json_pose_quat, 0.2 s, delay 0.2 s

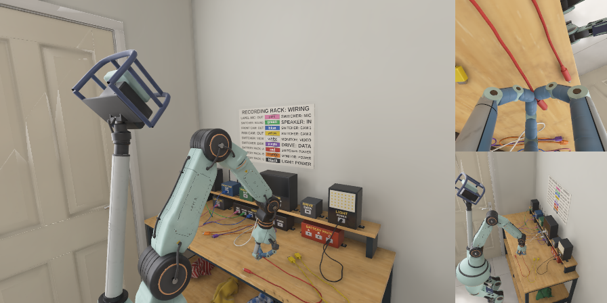R 391 -28 44, 2 15 -99, -53 84 12, 1, tips 0 -3 132, 11 7 132, -8 5 131. Base. Camera -325 -543 628, 72 68 -15, 68 -73 -5
{"arm": {"position": [0.391, -0.028, 0.044], "rotation": [0.030, -0.273, 0.959, 0.069], "gripper": 0.001, "thumb": [0.000, -0.003, 0.132], "index": [0.011, 0.007, 0.132], "middle": [-0.008, 0.005, 0.131]}, "base": [0.000, 0.000, 0.000]}

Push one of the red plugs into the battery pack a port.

{"arm": {"position": [0.388, -0.044, 0.113], "rotation": [0.048, -0.107, 0.989, 0.084], "gripper": 0.000, "thumb": [0.000, 0.007, 0.125], "index": [-0.002, -0.002, 0.122], "middle": [0.003, -0.001, 0.123]}}
